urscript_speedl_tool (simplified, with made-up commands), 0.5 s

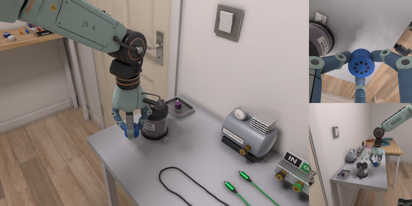R -64 445 505, 1 100 0, -84 0 -54, 35, tips 0 -24 145, 23 13 146, -22 12 145. Base. Camera 540, 0 57 82, 100 0 0

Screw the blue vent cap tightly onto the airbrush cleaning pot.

speedl(in_tool([-0.067, -0.150, -0.149, 0.01, 0.00, -0.13]), a=5)
rq_move(220)
set_thumb([0.000, 0.016, -0.012])
set_index([-0.017, -0.010, -0.017])
set_middle([0.018, -0.010, -0.016])
set_base([0.000, 0.000, 0.000])
